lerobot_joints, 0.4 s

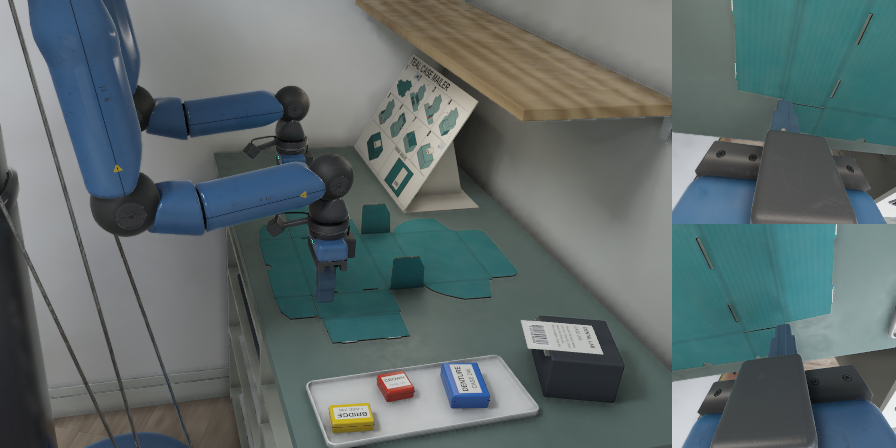R joints -9 1 96 0 -96 11, 441 -159 51, 0 1 -100, -4 -100 -1, 0. L joints 0 2 94 0 -96 -2, 453 215 50, 0 -1 -100, -3 -100 1, 0. Torso joints 832. Base. Camera 159 -1195 735, 24 86 -45, 97 -25 5
{"right_j1.pos": -8.7, "right_j2.pos": 1.1, "right_j3.pos": 95.7, "right_j4.pos": 0.3, "right_j5.pos": -96.4, "right_j6.pos": 10.8, "right_grip.pos": 0, "left_j1.pos": 0.2, "left_j2.pos": 2.3, "left_j3.pos": 94.2, "left_j4.pos": 0.4, "left_j5.pos": -96.2, "left_j6.pos": -2.0, "left_grip.pos": 0, "t1.pos": 831.7, "forward.pos": 0.0, "left.pos": 0.0, "turn_left.pos": 0.0}

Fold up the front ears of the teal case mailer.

{"right_j1.pos": -8.0, "right_j2.pos": -3.6, "right_j3.pos": 93.7, "right_j4.pos": 0.2, "right_j5.pos": -90.0, "right_j6.pos": 10.0, "right_grip.pos": 0, "left_j1.pos": 2.0, "left_j2.pos": -2.0, "left_j3.pos": 92.0, "left_j4.pos": 0.3, "left_j5.pos": -90.0, "left_j6.pos": -3.7, "left_grip.pos": 0, "t1.pos": 831.7, "forward.pos": 0.1, "left.pos": 0.0, "turn_left.pos": 0.0}
